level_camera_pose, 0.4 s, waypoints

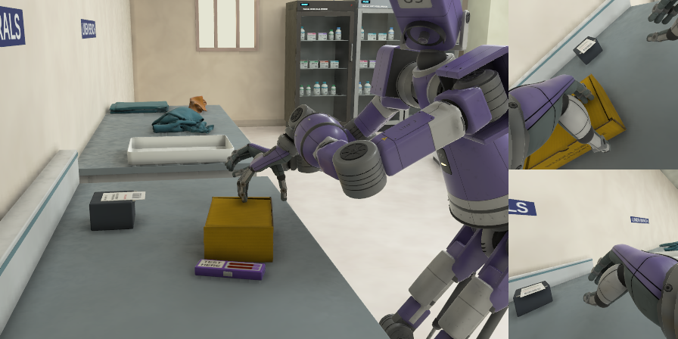R -61 390 1624, -84 49 -25, -51 -51 69, 24, tips 15 27 125, 21 66 125, 4 66 125, -13 67 122. L 27 414 1419, 0 100 0, 100 0 -1, 86, tips 15 3 125, 21 -97 125, 4 -98 124, -12 -97 122. Base. Camera 1311, 0 24 97, 100 0 0
R485597656416549475449449569024t500500500i500500500m500500500r500500500 L507603605500600500600500499086t500500500i500500500m500500500r500500500 B500500500

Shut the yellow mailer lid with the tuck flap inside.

R482598654417551475447446566034t500493500i500508500m500508501r500508500 L507601604502600500600498499075t500493500i500510500m500509501r500508500
